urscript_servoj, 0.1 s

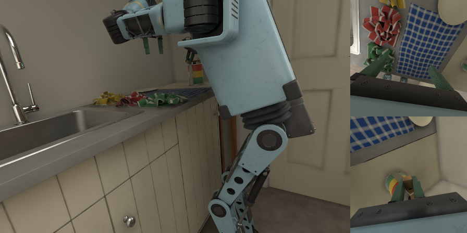R joints 9 91 24 131 75 -82 -36, 419 -429 1086, 48 -12 -87, 85 -18 49, 21. L joints 112 -1 -65 83 90 -115 85, 429 -56 1149, 0 0 -100, 0 -100 0, 110. Torso joints 462. Base. Camera -163 771 1064, 51 -82 -26, -86 -50 -12
servoj([0.1496, 1.5938, 0.4166, 2.2825, 1.3123, -1.4338, -0.6326]) # right
rq_move(206) # right
servoj([1.9538, -0.0202, -1.1327, 1.4572, 1.5656, -2.0124, 1.4865]) # left
rq_move(0) # left
set_torso([0.462])
set_base([0.000, 0.000, 0.0000])

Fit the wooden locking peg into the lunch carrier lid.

servoj([0.1523, 1.5861, 0.4180, 2.2813, 1.3104, -1.4398, -0.6386]) # right
rq_move(228) # right
set_base([0.000, 0.000, 0.0001])
